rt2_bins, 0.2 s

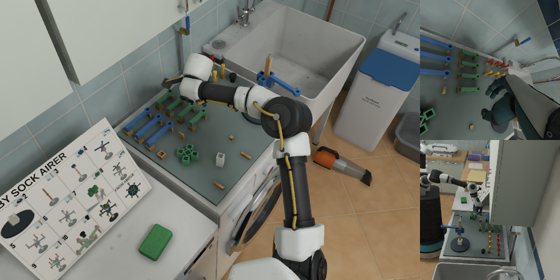R 492 -638 1044, -24 -2 -97, 61 -78 -13, 31, tips 15 24 124, 24 70 125, 6 69 125, -10 40 66, -21 39 59. Base. Camera 126 128 1901, 25 -56 -79, -92 -40 0

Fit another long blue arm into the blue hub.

0 154 147 114 127 123 155 174 128 128 128 128 128 128 128 128 128 128 128 128 128 128 128 128 128 128
